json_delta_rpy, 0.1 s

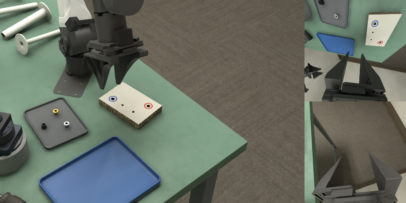R 320 -337 920, 61 38 -69, 70 -67 25, 75. L 182 142 918, 24 -35 -90, 69 72 -10, 35. Camera 379 -532 1513, -12 73 -68, 98 20 5

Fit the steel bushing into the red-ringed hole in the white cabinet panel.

{"left": {"position": {"x": -9.8, "y": -3.9, "z": -1.5}, "rotation": {"roll": 1.7, "pitch": 0.5, "yaw": -3.5}}}
